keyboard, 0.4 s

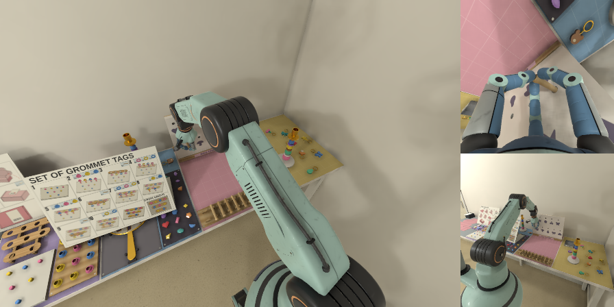R -208 615 621, -10 97 20, -66 -22 72, 9, tips 0 -12 144, 13 2 145, -12 1 144. Base. Head -25 47. Camera 1562, 0 73 68, 100 0 0

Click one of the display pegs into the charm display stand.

> d1 s4 x9 thumb 0 -1 1 index 1 -4 -1 middle 0 -2 0
